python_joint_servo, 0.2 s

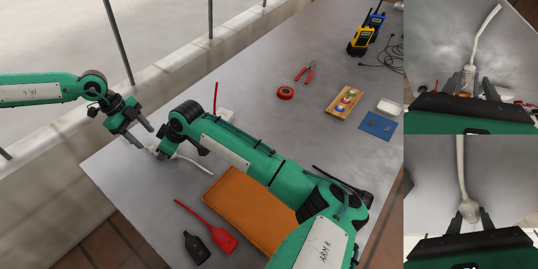R joints 59 32 -70 100 74 -69 -18, 586 -33 20, 9 47 -88, -98 19 0, 41. L joints 87 31 -100 93 -72 55 131, 598 24 68, -7 -50 -86, 98 -21 5, 57. Torso joints 634. Camera 162 -254 622, 64 14 -76, 16 -99 -4
right.servo_j([1.037, 0.560, -1.225, 1.745, 1.288, -1.211, -0.320])
right.gripper.move(0.041)
left.servo_j([1.527, 0.544, -1.750, 1.625, -1.258, 0.956, 2.284])
left.gripper.move(0.057)
torso.move(0.634)

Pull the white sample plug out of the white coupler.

right.servo_j([1.037, 0.562, -1.224, 1.747, 1.289, -1.212, -0.319])
right.gripper.move(0.031)
left.servo_j([1.497, 0.541, -1.745, 1.604, -1.231, 0.942, 2.299])
